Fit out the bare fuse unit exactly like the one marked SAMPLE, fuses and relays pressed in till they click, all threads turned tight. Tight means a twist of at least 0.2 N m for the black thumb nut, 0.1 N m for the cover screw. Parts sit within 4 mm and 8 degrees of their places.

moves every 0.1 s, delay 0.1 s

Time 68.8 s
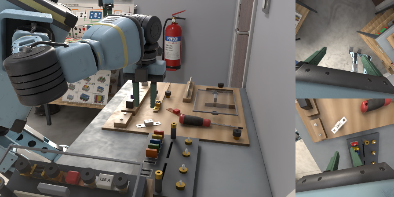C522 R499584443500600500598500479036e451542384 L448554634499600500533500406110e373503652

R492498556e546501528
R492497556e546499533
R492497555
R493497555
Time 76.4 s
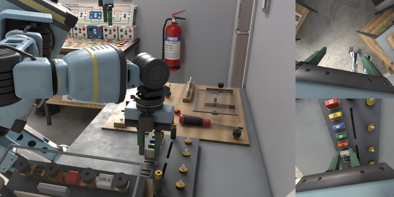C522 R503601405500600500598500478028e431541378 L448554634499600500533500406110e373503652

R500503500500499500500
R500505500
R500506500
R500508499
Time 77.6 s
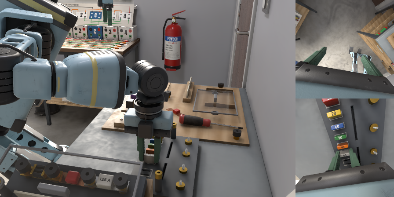C522 R503606405501600500598499479028e431541378 L448554635500600500533500406110e373503652

R498518497
R498513498
R499508499e501504500
R499504499
R500501500
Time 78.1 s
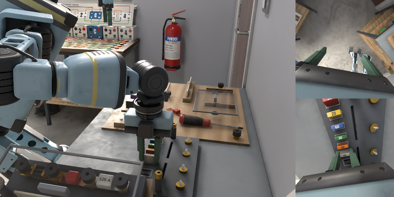C522 R503606405501600500598499479028e431541378 L448554635499600500533500406110e373503652

R500500500
hold
hold
R500500500500500501510
R500500500500500501508
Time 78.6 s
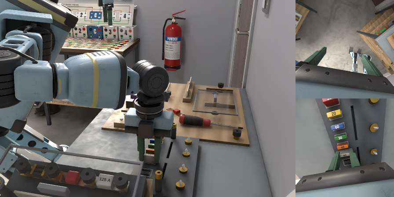C522 R503606405500600500598500479028e431542378 L448554634499600500533500406110e373503652

hold
hold
R500493500
R500479500
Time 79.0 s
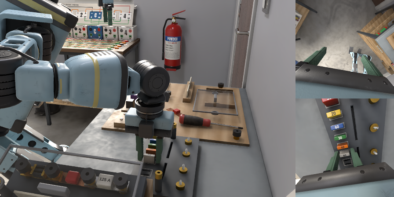C522 R503606405500600500598500479036e431542378 L448554634499600500533500406110e373503652

R499467503
R498460510
R497466523
R496480538
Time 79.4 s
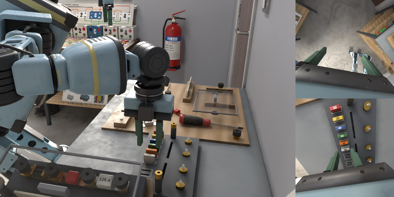C522 R503593407500600500598500479036e431541378 L448554634499600500533500406110e373503652

R495493548
R494500551
R494503552
R493505552
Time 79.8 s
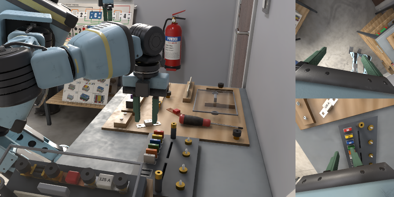C522 R500588426500600500598500479036e439541380 L448554634499600500533500406110e373503652

R492505551
R491504551
R489504550e537504517
R488504550e539502521
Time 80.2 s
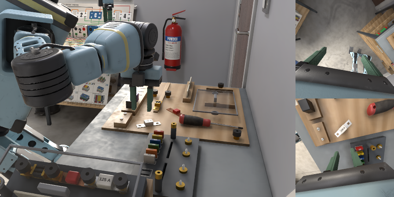C522 R496589448499600500598500479036e453543385 L448554634499600500533500406110e373503652

R487504550e539502524
R486504549e539503527
R486504546e537502530
R487504541
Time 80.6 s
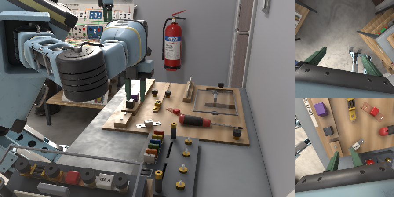C522 R490591470499600499598500479036e470544396 L448554634499600500533500406110e373503652

R489503533
R491502524
R495501514
R498500506
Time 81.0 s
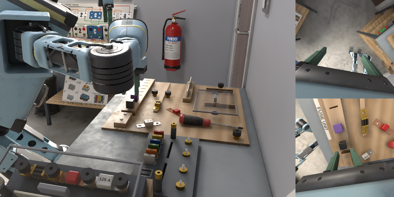C522 R485592484499600499598501479036e482546408 L448554635499600500533500406110e373503652

hold
R500500500
hold
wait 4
R501510500
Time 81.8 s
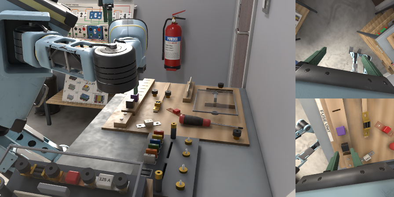C522 R485593486499600500598501479036e483546409 L448554634499600500533500406110e373503652

R501520500500501499500
R501523500
R501520500
R501516500
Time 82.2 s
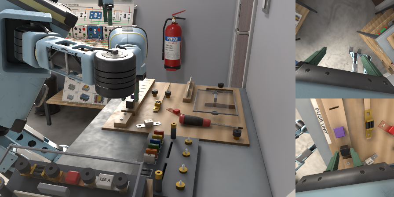C522 R485600486500600500598500478036e483549409 L448554634499600500533500406110e373503652

R501511500
hold
R500501500
hold
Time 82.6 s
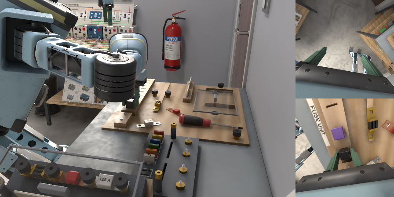C522 R485604486500600500598500478036e483551409 L448554634499600500533500406110e373503652

hold
R500500500500500500464
hold
hold
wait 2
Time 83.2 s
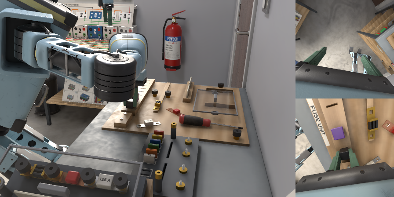C522 R485604486500600500598500478025e483551409 L448554634499600500533500406110e373503652

hold
R500485500
R500468499
R501458490e495479492
R503458479
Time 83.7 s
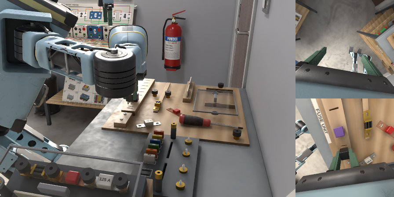C522 R485595485500600500598500478025e483549409 L448554635499600500533500406110e373503652

R505466465
R507476453
R508484447
R508487446
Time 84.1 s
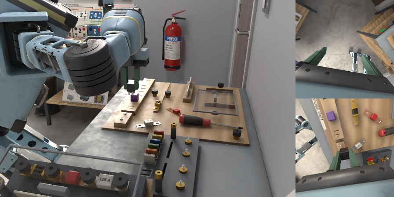C522 R488582469500600500598500478025e472542397 L448554634499600500533500406110e373503652

R508489446
R509489446
R508489446
R508489446
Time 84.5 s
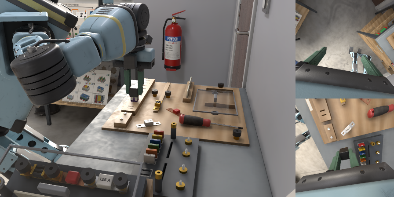C522 R492577445500600500598500478025e452542384 L448554634499600500533500406110e373503652

R508489446
R509490446e474503492
R509494446
R509498445500500500500
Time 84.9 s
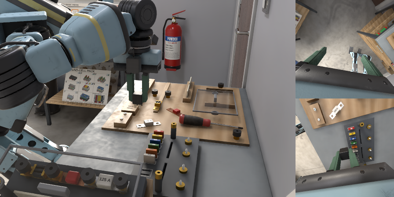C522 R496572422500600500598500478025e437542379 L448554635499600500533500406110e373503652

R508507446
R507517451
R506533462499500500500e486502498
R505544474e491503499
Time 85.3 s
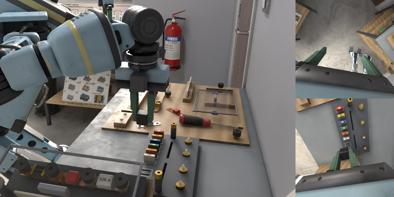C522 R499577399500600501597500478025e429542377 L448554634499600500533500406110e373503652

R503547487e492503499
R501543497
R500534501
R500523501
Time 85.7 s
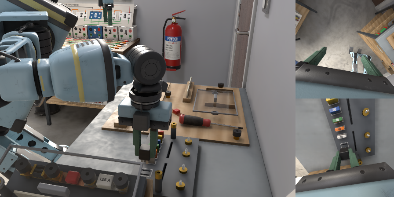C522 R501596395499600500598501478025e425543377 L448554634499600500533500406110e373503652

R500512500
hold
hold
hold
hold
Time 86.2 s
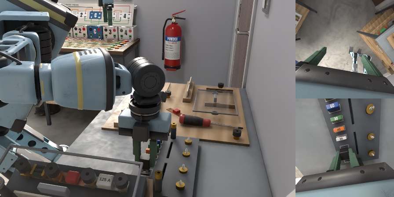C522 R500601395500600500597500478025e425542377 L448554634499600500533500406110e373503652

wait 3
R501501500500499500500
R501503500
R500505500
R500507499
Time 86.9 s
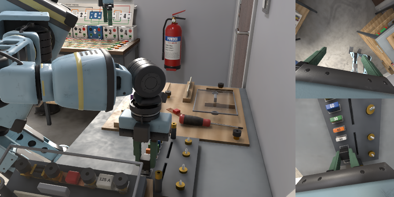C522 R501602395500600500598500479025e425542377 L448554634499600500533500406110e373503652

R499508499
R499510499
R499513499
R498515498
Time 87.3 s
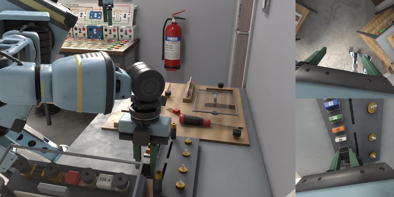C522 R501604394501600500598499479025e425542377 L448554635500600500533500406110e373503652

R498517498
R498520498
R498522497
R498520497
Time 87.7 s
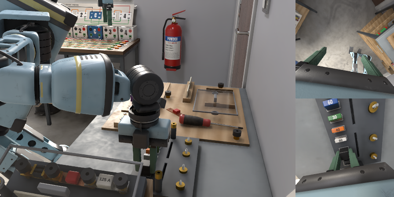C522 R501605394501600500598499479025e425542377 L448554635500600500533500406110e373503652

hold
R498519497500500502500
R499514498
R499508499
R500504500e501503500
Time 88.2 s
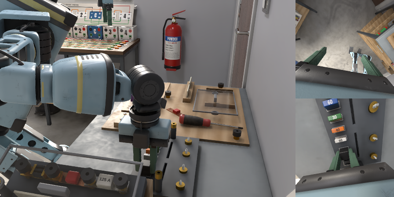C522 R501605394501600500598499479025e426542377 L448554635500600500533500406110e373503652

R500501500
R500500500
hold
hold
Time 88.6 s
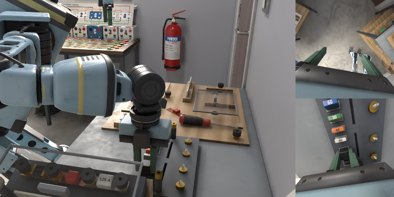C522 R501605394500600500598500479025e426543377 L448554634499600500533500406110e373503652

R500500500500500501510
hold
hold
hold
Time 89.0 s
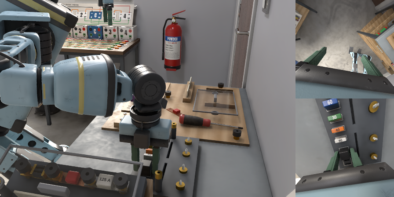C522 R501605394500600500598500479035e426543377 L448554634499600500533500406110e373503652

R500498500
R500486500
R500472502
R499463508
